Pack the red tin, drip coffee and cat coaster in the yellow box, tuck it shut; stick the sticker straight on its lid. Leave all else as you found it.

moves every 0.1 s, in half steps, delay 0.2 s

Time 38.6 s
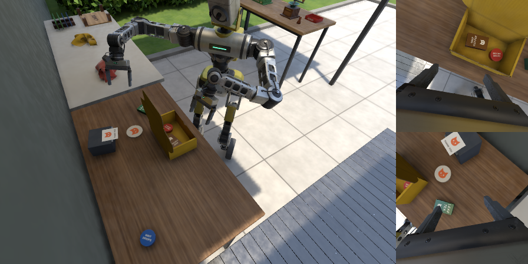C550 R395670470497591459400498503099e412629564 L504679421471592474433500574106e585652430

R518554422506464500500 L578522434
R528552421504464500500e494524414 L574520436502502498500
R538550423504466500500 L568520442502504496500
R546544423504466500500 L547514459
R552542429504468500500 L527508477
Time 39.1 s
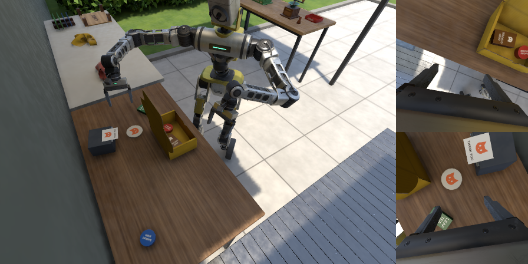C550 R399684449510593465405499469099e407637541 L524684405473594477435499576106e605653433

R544534443502474500500 L510502490
R533524461502482500500
R517512480 L500500500
hold
R500498500
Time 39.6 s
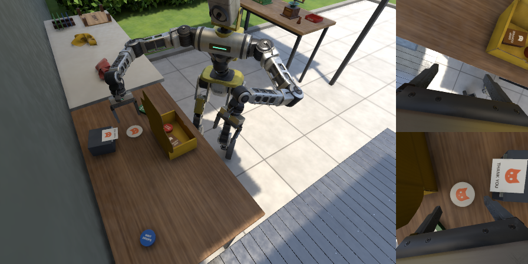C550 R410693434518594471415500448099e410643522 L530685400474594478435500576106e610652434

hold
R500502498
R502518496
R504538492
R508560486
R510570484
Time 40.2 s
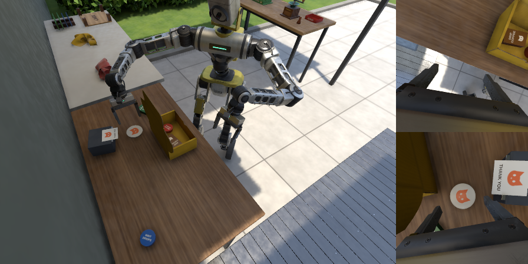C550 R410697433518594471415500448099e411644520 L530685400474594478435500576106e610652434

R508564486
R504548488
R504538490
R506532494
R502518496
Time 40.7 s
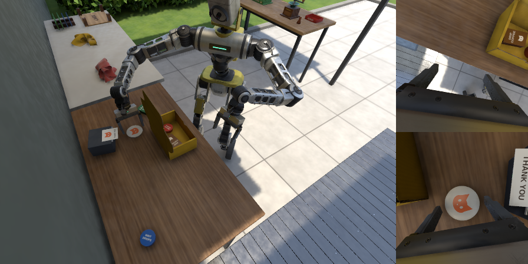C550 R412711429518594471415500448099e413649516 L530685400474594478435500576106e610652434

hold
hold
hold
R500500500500500500481
hold
hold
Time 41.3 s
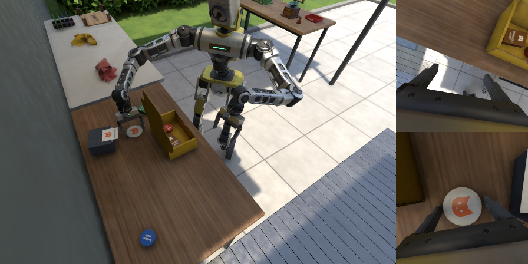C550 R413714428518594471415500448098e414651515 L530685400474594478435500576106e610652434

hold
R498488504
R496466510
R489438522
R483418536
R479410549500504500500
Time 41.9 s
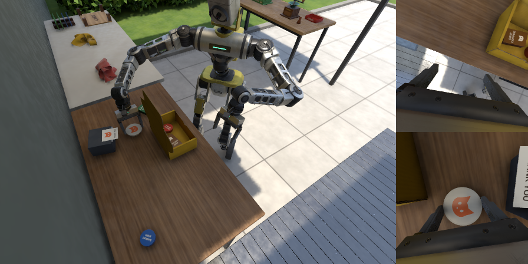C550 R412710430518594471415500448086e413650516 L530685400474594478435500576106e610652434

R476416563500506500500
R478424573500506500500
R482426580500506500500
R502436582500510498500
R530450583500512498500
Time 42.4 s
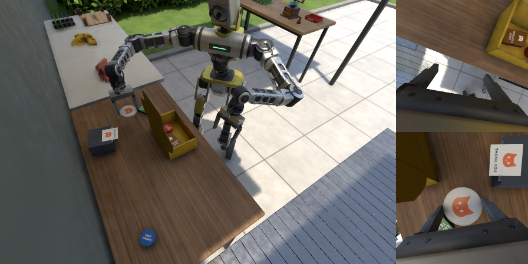C550 R406686448516594470412499452087e408639536 L530685400474594478435500576106e610652434

R558472574500514500500
R580496558502514500500
R595512545502514498500
R601520535500514498500
R603520521500516500500
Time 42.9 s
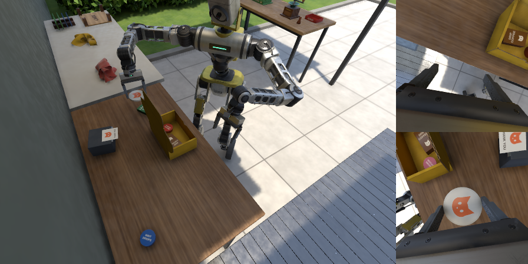C550 R420680465512594468407499463086e408633553 L530685400474594478435500576106e610652434

R604520503500516500500
R599518477500516498500
R589516451500516498500e491532400
R576512428500514498500e499536378
R561508412500512500500e510532372
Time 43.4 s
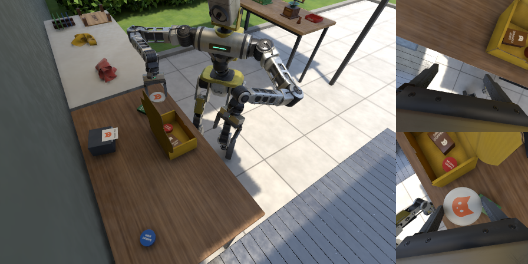C550 R446685465508594466403500476086e408636550 L530685400474594478435500576106e610652434

R549506403500512500500
R543502399498512500500
R541502399498510500500
R539502399500510500500
R539502399500510500500
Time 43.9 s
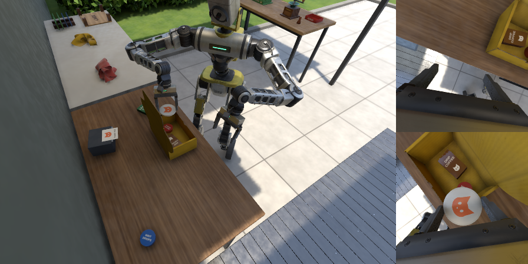C550 R461687441504594466401500487086e411644517 L530685400474594478435500576106e610652434

R541504399498510500500
R537504411498508500500
R526502433498506500500
R515500458
R505498482
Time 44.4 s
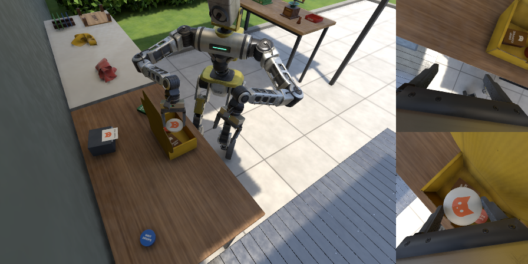C550 R471688415501594466400500496086e426646492 L530685400474594478435500576106e610652434

hold
hold
hold
R498518500
R496540500
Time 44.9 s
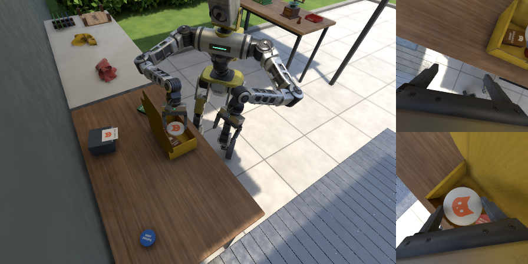C550 R472688412501594465400500497086e429646488 L530685400474594478435500576106e610652434

R492560496
R490568494
R492560496500502500500
R494544498
R496534498
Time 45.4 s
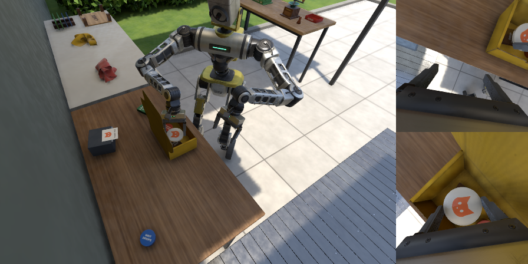C550 R471701411501594466400500497086e430651489 L530685400474594478435500576106e610652434

R498530498500500500511
R500518498
R500504500
hold
hold
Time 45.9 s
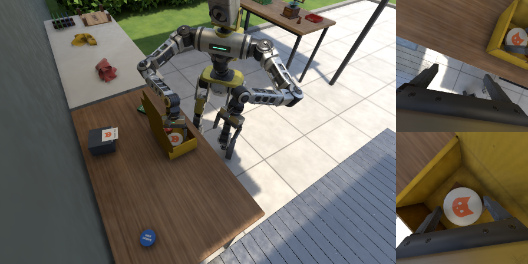C550 R470708410501594465400500497097e431655490 L530685400474594478435500576106e610652434

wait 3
R502476500 L503492522500504500460
R504450504500500500460 L509482546500508500460
R504424516500500500460 L516470572500512500460
R497416534502498500460e474458513 L519464591500516500460
R484428562500496500463e457462537 L521460601500518500468
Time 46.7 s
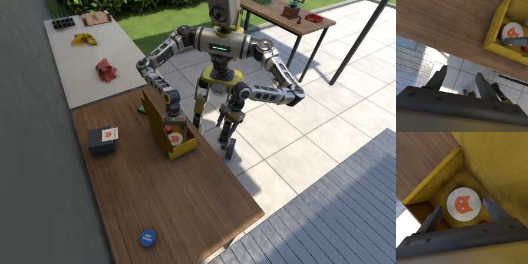C550 R470701411501594465400500497078e430653490 L531683407473594479438500579066e612652435

R474454585500496500500 L521460603502518500500
R465476599502496500500 L519460601502518500500
R465486603502496500500 L519464597502518500500
R465490605500496500500 L516470576500514498500
R467492601500494498500 L511480552500510498500
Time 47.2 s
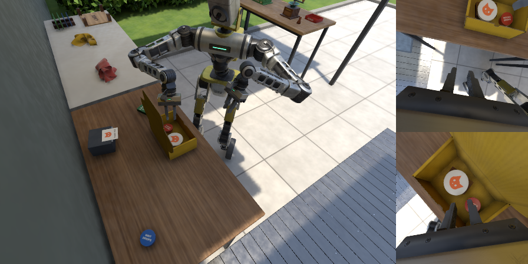C550 R465687431502594466400500494026e419645502 L536672433469594483452500588026e620649437

R472494581 L505490526
R480494557502498500500
R489498530
R496500510502498500500
R500502500
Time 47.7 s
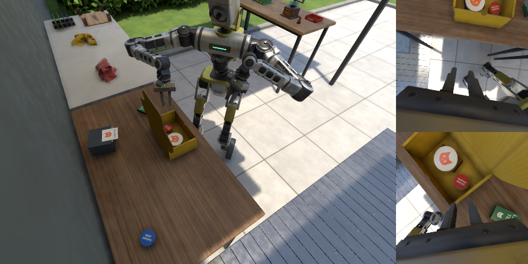C550 R458685452503594465400500491026e409642524 L539669442469594485457500590026e620646437

hold
hold
hold
B500500497
B502500487
B504500472
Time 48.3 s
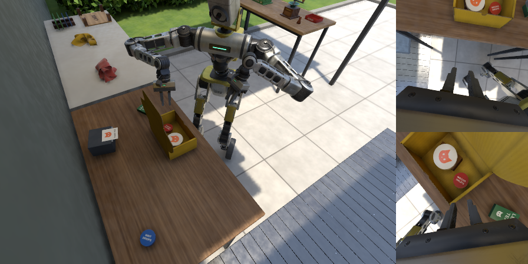C550 R458685452503594466400500490026e409642525 L539669442469594485457500590026e620646437

R498500500 L498500500 B505500458
R498500502 B507500446
B508499436
R498500500500502500500 L498500500 B509499429
B510499426
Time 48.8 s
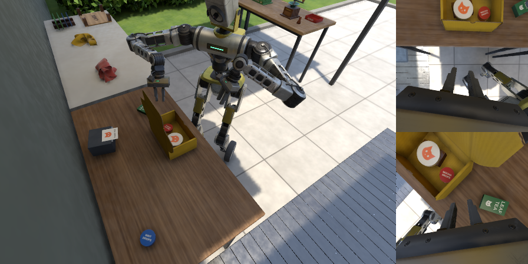C550 R446685462498594466400500504026e408642538 L525669441467594490470500595026e608646426

R500500502 B510500427
B509500430
L500500500 B508499436
R500500500 B507499445
B505500457
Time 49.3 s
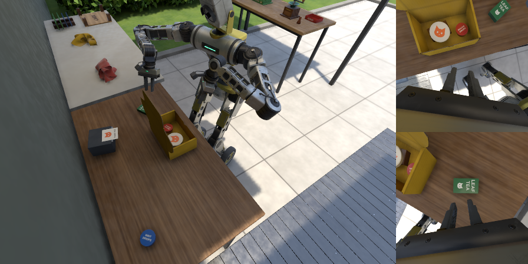C550 R429685485489594468405500531026e412642568 L499669443466594499496500600026e574646407

R500500498 B504500471
B502500486
R500500496500498500500 L502500498
hold
hold
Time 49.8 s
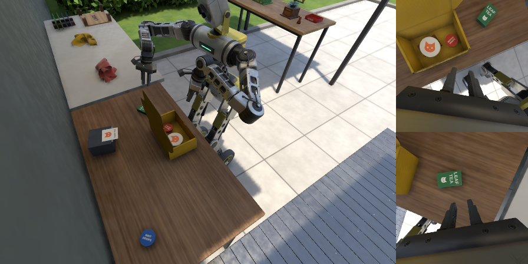C550 R423685496486594469409500542026e418642583 L488669447466594503508500600026e555646401

hold
R501492482498490500500 L497494480500506498500
R503484464498478500500 L493488458498514496500
R503478450498470500500 L490480432496520496500
R504476444498468500500 L486476416496526494500
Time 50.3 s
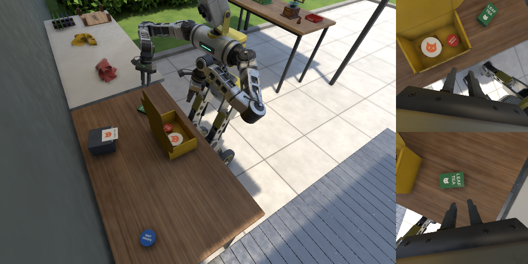C550 R423684493487594467407500537026e417642582 L488668444467594503511500599026e557646401

R504474440496466500500 L487472406496530492500
R504474440496464500500 L485472404494530492500
R504472442496464500500 L485472406494530494500e496472496
R504474442496464500500 L485472406494530494500e490462496
R504474442496464500500 L485472404494530494500e488454496
